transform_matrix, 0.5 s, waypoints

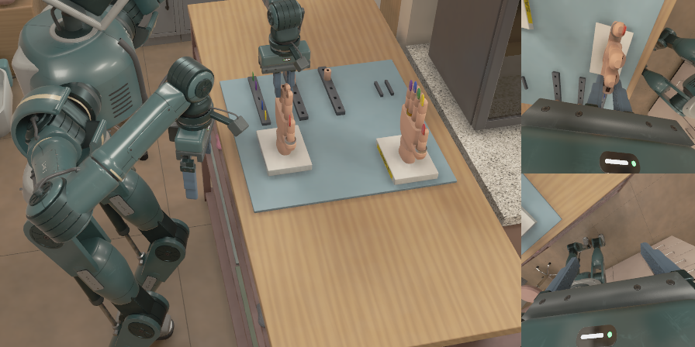R 353 -298 1219, 0 0 -100, 0 -100 0, 110. L 458 129 1078, 1 0 -100, -94 -34 -1, 18. Base. Camera 619 -1283 2215, -11 70 -70, 99 15 0
right matrix: 1.000 0.000 0.005 0.353 0.000 -1.000 -0.003 -0.298 0.005 0.003 -1.000 1.219; gripper: 0.110
left matrix: 0.345 -0.939 0.006 0.458 -0.939 -0.345 -0.001 0.129 0.003 -0.005 -1.000 1.078; gripper: 0.018
base: 0.000 0.000 0.000

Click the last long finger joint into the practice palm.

right matrix: 1.000 0.000 0.001 0.353 0.000 -1.000 0.001 -0.298 0.001 -0.001 -1.000 1.219
left matrix: 0.347 -0.938 0.013 0.458 -0.938 -0.347 -0.003 0.128 0.007 -0.011 -1.000 1.066; gripper: 0.000
base: 0.000 0.000 -0.001
